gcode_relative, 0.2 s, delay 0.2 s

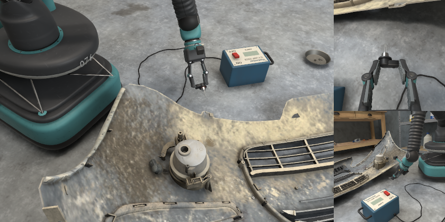R 525 307 118, 48 -41 -77, -67 -74 -2, 38. Camera 872 -423 855, -38 55 -75, 83 55 -1

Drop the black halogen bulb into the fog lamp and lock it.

G91 G1 X13.9 Y-25.4 Z30.1 A1.7 B4.1 C-6.5 S0.0
